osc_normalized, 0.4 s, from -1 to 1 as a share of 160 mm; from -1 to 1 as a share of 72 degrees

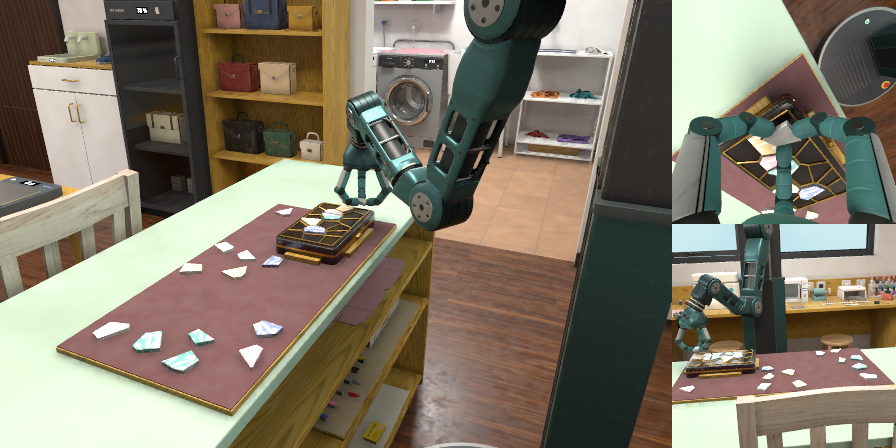R 399 -240 69, 0 0 -100, -43 90 0, 22, tips 0 -21 136, 17 10 136, -16 9 136. Base. Camera -40 799 506, 40 -83 -40, -90 -44 0

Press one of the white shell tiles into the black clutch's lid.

[-0.005, 0.003, -0.068, 0.000, 0.000, 0.007, 0.90, 0.000, 0.000, 0.000, 0.001, -0.003, 0.007, 0.000, 0.000, 0.000, 0.000, 0.000, 0.000]
